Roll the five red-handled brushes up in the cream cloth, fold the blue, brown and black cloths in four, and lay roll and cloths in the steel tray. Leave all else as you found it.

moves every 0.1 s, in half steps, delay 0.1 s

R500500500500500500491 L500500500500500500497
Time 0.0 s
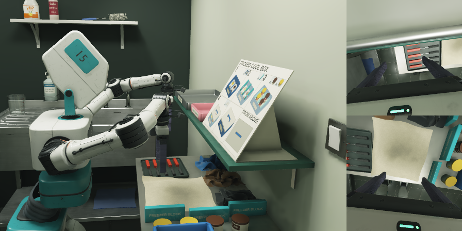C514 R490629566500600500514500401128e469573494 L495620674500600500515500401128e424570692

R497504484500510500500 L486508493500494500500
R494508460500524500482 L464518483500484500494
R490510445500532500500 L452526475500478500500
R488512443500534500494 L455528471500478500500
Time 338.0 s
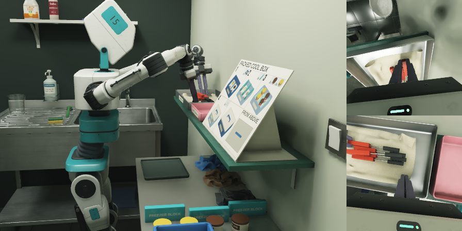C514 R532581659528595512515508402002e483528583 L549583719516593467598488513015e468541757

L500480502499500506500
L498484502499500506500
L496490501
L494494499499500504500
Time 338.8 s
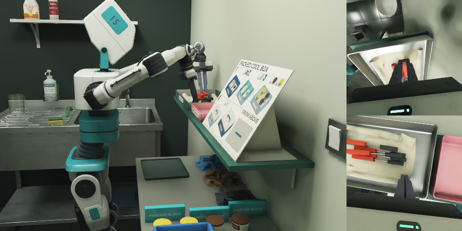C514 R532581659528595512515508402002e483528583 L548579720510594467599494513015e470539750

L486500501498500502500
L487500499
L489502498498500502500
L489500498499500504500
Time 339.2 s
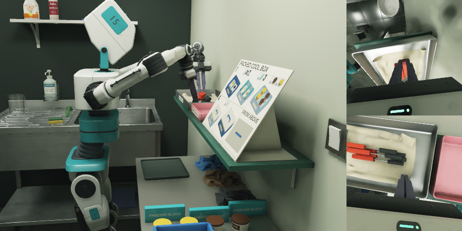C514 R532581659528595512515508402002e483528583 L545579719508594467599496513015e469539753

L492502500
L494502499500500502500
hold
L500502500
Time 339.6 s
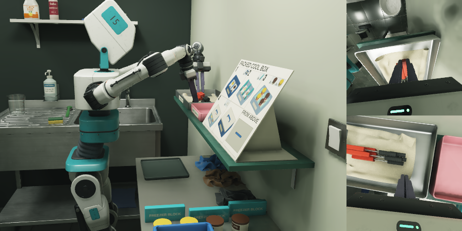C514 R532581659528595512515508402002e483528583 L543579719506594466599498513015e469540754

hold
L500504500
hold
hold
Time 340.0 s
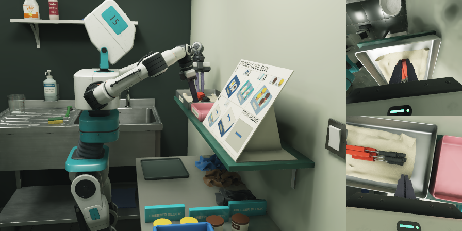C514 R532581659528595512515508402002e483528583 L543580719506594466599498513015e468540755

hold
hold
hold
L500504502500500500507
hold
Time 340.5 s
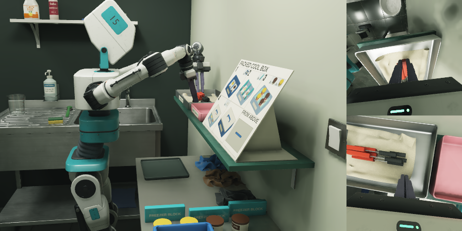C514 R532581659528595512515508402002e483528583 L543580719506594466599498513015e468540755

L500504500502500502510
L500504500502500502509
hold
hold
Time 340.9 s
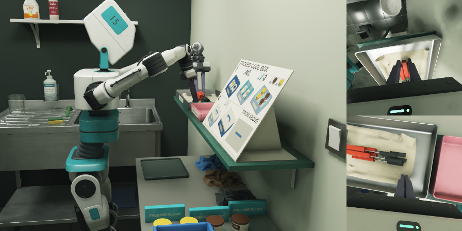C514 R532581659528595512515508402002e483528583 L543580719506594466599498513025e469540754

L500492502
L500480502
L498472500500500500504
L496468501
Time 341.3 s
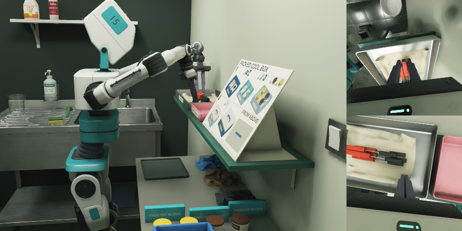C514 R532581659528595512515508402002e483528583 L543578719506594466599498513024e469539753

L496474503502508500505
R500500502498500502500 L495484503506520499500
R502500500497500505500 L492492502508528498506
R502502500497500505500 L490494500510532498500
